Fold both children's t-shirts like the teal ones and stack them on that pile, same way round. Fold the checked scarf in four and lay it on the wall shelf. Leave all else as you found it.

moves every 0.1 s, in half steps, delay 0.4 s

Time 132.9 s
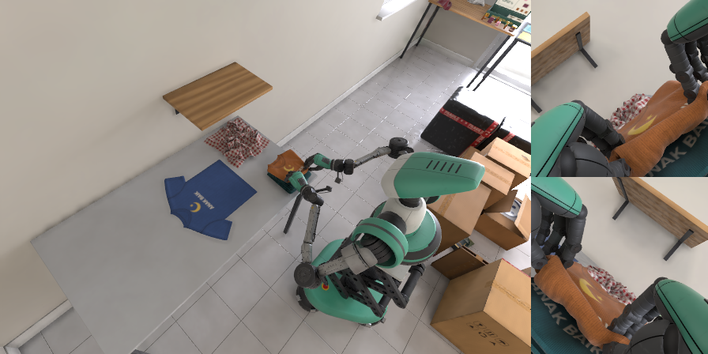C553 R588782484448583521423444530002t516535625i520553626m503552627r487547622l473549609e708753506 L567782461473583549540556428000t517456623i521440627m504443626r488450622l473448610e577776337

Rt501524491i498484494m501491495 Lt500487495i499514495
Rt502528489i499482493m501490495 Lt501483492i499516494m501508496
Rt503531486i500480491m501489494 Lt501480491i498517494m501510496
Rt503534484i500478490m501488493 Lt501477488i498519492m501511495
Rt503537482i497476489m501487493
Rt503538481i497475488 Lt501483493i499516494m501508496
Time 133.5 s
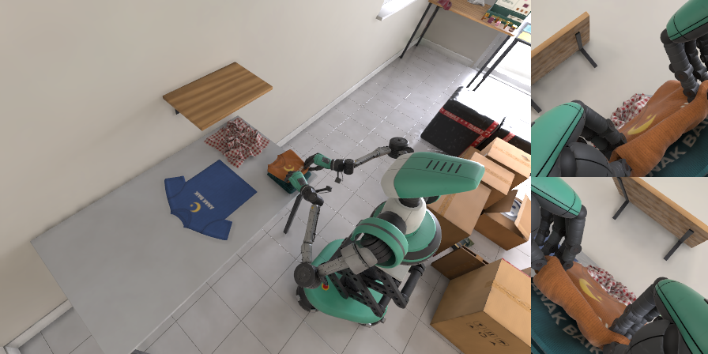C553 R588782484448583521423444530003t516535625i519553626m504552627r487547622l473549609e708753506 L567782461473583549540556427000t517456623i522440627m503443626r488450622l473448610e577776337

Lt502480491i500518494m501509496
Lt502477488i500520492m501510495
R506500498500502500500 L501500499500502500500t503473485i499522490m501512494
R512502492499506501500 L504502499500506500500t502471484i498522490
R513502488497508500500t503535483i497476489 L504502499500510500500t502473486i499522491
